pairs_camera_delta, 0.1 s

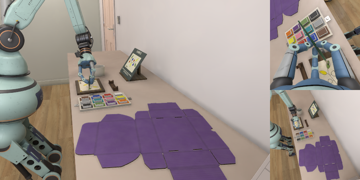R -232 -47 1077, 20 93 -32, -65 37 66, 10, tips 0 -13 146, 10 6 145, -11 7 146. Base. Camera 418, 0 -94 -35

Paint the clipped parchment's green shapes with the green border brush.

position x=-1 y=+2 z=-6 rotation rx=+0.0 ry=+0.0 rz=+0.0 grip=-10 thumb thumb_x=+0 thumb_y=+1 thumb_z=-1 index index_x=-4 index_y=-2 index_z=-2 middle middle_x=+2 middle_y=+1 middle_z=-1 | base forward=+0 left=+0 turn_left=+0.0
